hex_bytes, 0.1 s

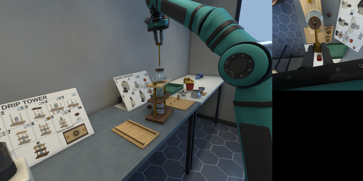R 145 -53 811, 13 96 23, -85 -2 53, 20. Camera 443, -2 29 96, 100 6 0

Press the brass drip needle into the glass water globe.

8177F1849800800800E95
